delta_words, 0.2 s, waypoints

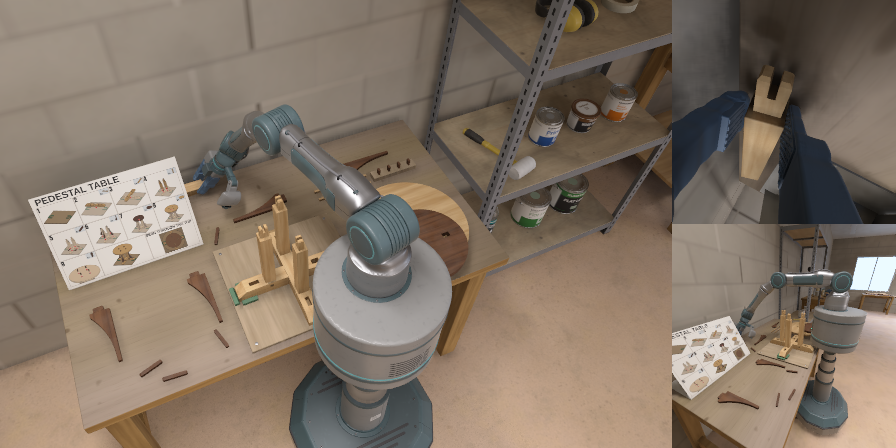R -428 1483 1302, -55 84 -1, 40 25 -88, 34. Base. Camera 2247, 2 79 62, 100 -2 0

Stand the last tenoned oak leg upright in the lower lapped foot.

R right 21 up 1 near 2 tipaway 0 close 8 B500500500
